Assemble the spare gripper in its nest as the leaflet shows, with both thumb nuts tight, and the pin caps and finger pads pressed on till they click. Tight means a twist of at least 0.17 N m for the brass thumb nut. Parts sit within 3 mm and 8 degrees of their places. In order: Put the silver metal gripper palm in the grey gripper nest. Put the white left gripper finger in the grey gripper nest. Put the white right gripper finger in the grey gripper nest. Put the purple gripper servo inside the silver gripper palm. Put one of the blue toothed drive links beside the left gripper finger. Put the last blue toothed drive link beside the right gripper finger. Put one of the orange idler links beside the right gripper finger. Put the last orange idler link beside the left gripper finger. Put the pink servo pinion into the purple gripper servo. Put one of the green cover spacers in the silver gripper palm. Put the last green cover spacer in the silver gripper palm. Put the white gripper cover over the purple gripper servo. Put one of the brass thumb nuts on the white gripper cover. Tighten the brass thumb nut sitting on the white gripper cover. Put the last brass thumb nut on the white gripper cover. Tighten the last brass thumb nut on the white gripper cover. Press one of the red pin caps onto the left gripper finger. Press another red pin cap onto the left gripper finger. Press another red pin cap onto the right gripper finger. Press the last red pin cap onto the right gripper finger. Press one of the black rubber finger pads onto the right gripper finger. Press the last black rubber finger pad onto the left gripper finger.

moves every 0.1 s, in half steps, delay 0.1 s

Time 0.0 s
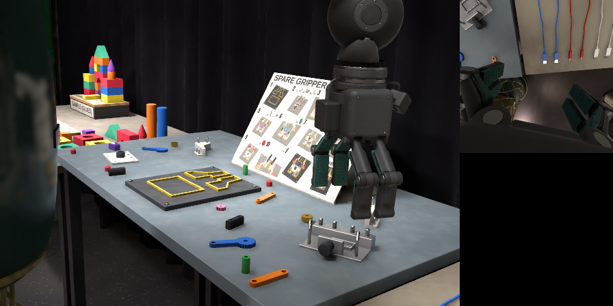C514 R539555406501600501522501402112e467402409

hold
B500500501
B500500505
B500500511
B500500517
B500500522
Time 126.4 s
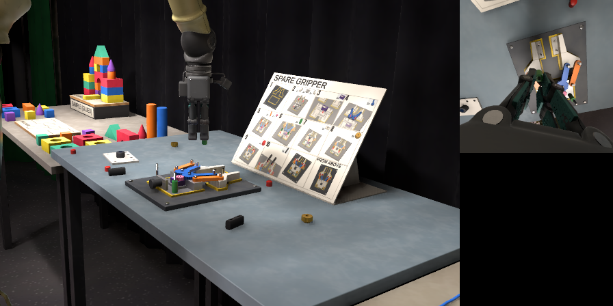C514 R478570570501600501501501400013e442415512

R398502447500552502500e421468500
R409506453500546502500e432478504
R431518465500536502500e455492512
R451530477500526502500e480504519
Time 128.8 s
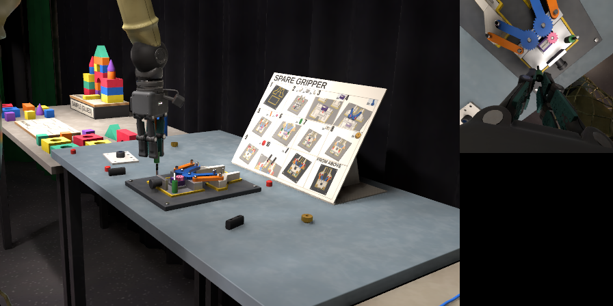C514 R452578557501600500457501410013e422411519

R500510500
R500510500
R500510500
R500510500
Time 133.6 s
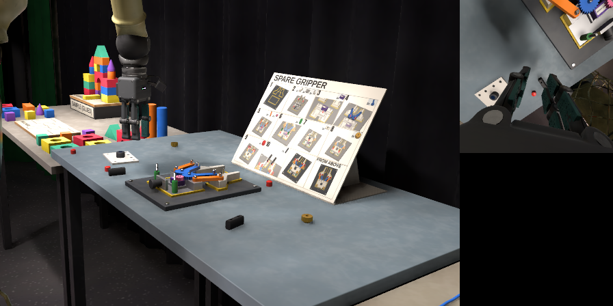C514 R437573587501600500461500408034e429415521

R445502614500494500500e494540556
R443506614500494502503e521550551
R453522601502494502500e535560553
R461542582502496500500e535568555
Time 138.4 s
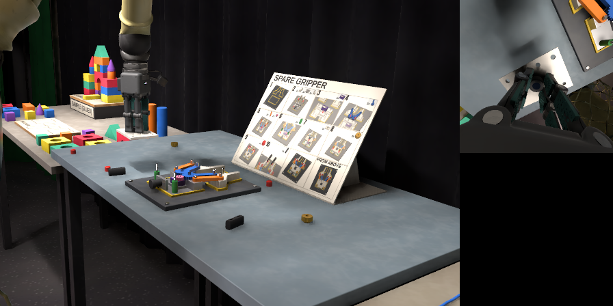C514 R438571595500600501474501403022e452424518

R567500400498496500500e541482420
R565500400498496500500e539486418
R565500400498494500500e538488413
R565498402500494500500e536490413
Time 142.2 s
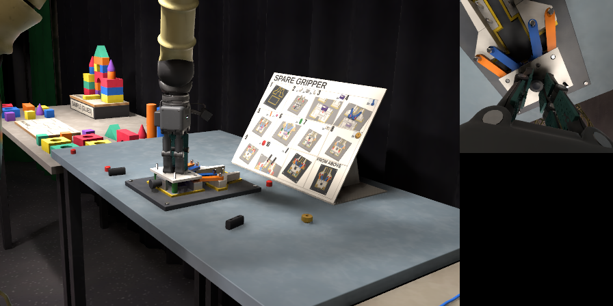C514 R468585550500600500481500402022e472424489

hold
R500502500500500500510
R500502500500500500506
hold
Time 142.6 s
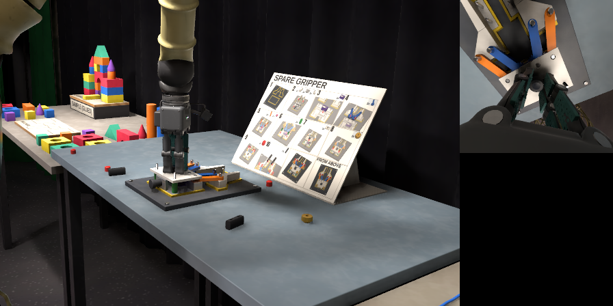C514 R468585550500600500481500402023e472424489

hold
R498490500
R500476500
R498458510500494498500
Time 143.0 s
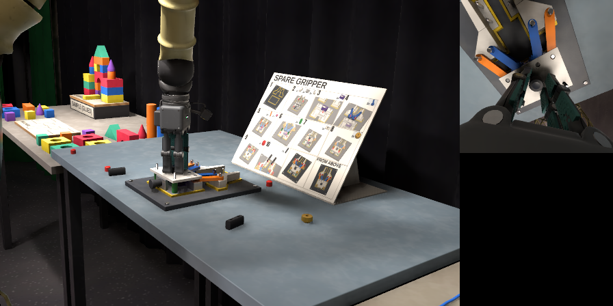C514 R468584550500600500481500402029e472424489

R497442526500486498500e502488458
R494448556500470500503e519508473
R492468590500448502500e532532512
R489488616500434500500e536550545
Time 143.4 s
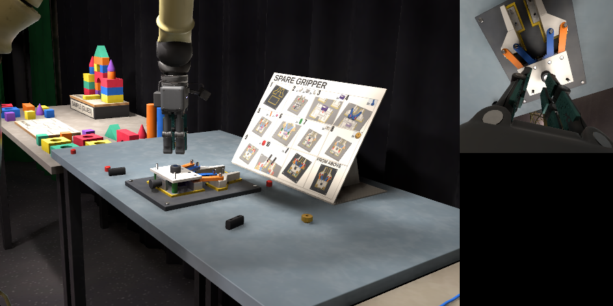C514 R467573558501600501499501400032e472422482

R486498623500432500500e538560560
R486500621500432500500e533564565
R486500621502430500500e528564568
R486502621502430500503e522566569
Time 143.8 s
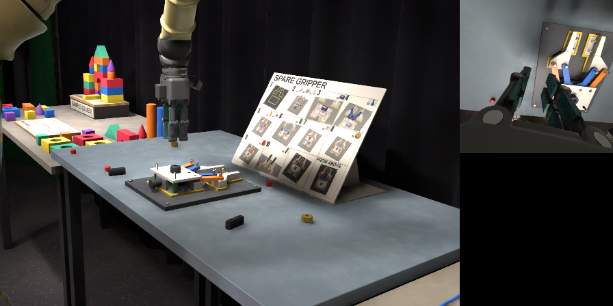C514 R464572584500600500548499412032e480434494

R486502621502432500500e515566572
R486502621502432500504e511570575
R486502621502430500500e504568576
R488502622502430500505e498570579
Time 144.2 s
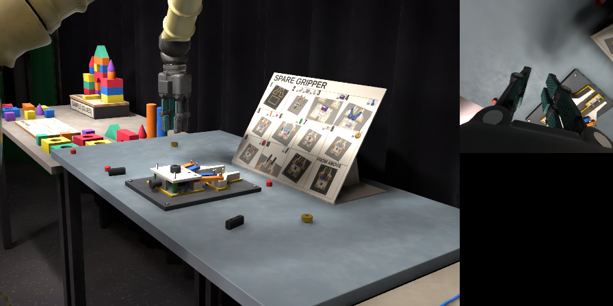C514 R461572610500600500586500448032e483449509

R488502624502432500500e490570579
R486502621502432498503e483572580
R484502621502430498500e475574583
R486504621502430500500e466574585
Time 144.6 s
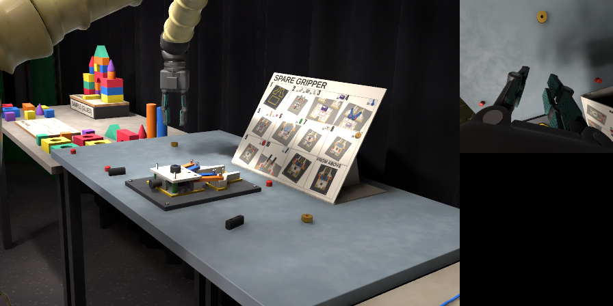C514 R459572637500600499600500498038e481465527

R486506621502432498500e456574587
R488524610502440498500e455580581
R489554583502454498500
R495570552502470498503
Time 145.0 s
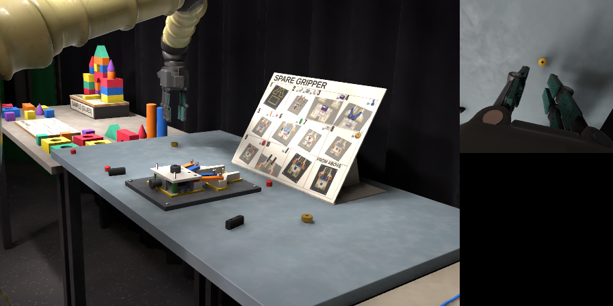C514 R456576661499600499590501544038e473482545

R498568524502486498500
R499552506
R500534500
R500518500
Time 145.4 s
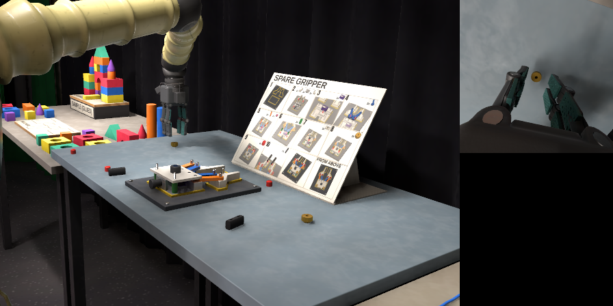C514 R455589666500600499585501553041e468493553

R498508500
R498504500
Re505506497
hold
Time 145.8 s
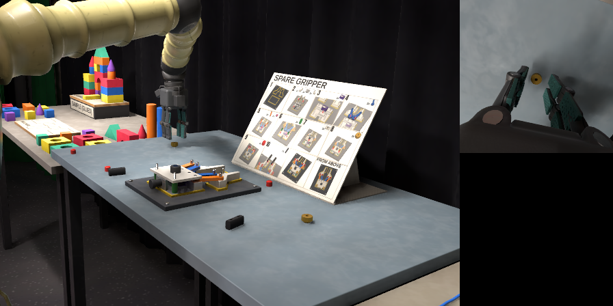C514 R455590666500600500585500553041e468494553

hold
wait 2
R500506498
R502516498500498500500
R502524498
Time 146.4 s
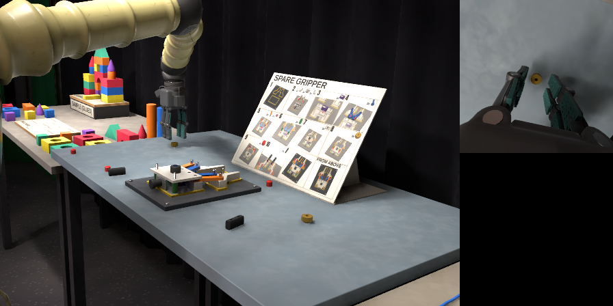C514 R455591666500600500585500553041e469495553

R500526500
R498520500
R498512500
R500506500
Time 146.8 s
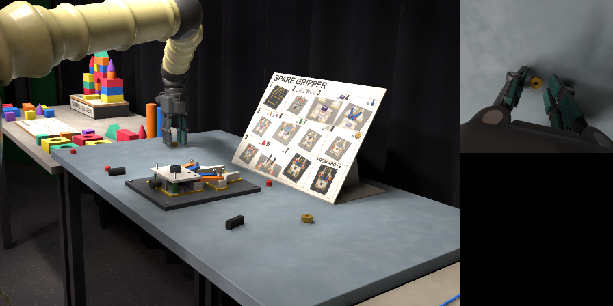C514 R456596666500600500585500553041e469498553

hold
hold
R498500498502500500489
hold
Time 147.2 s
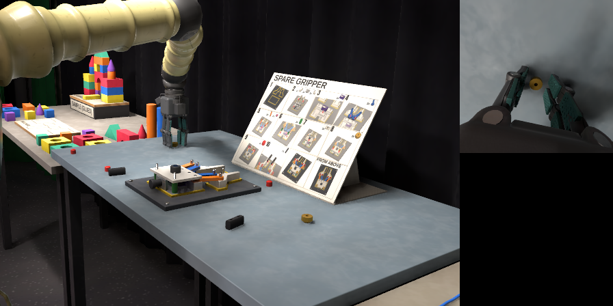C514 R456597666500600500585500553041e468498554

R500498500500500500500
hold
hold
hold
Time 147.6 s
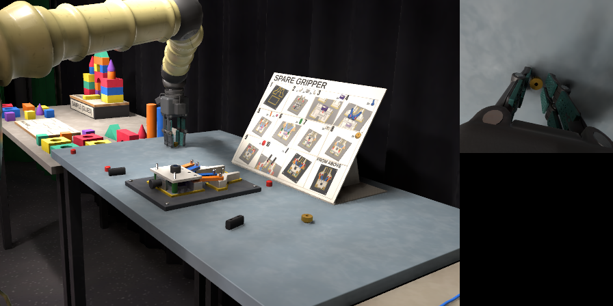C514 R456597666500600500585500553030e469498553

R500500500500500500470
R500500500
hold
hold
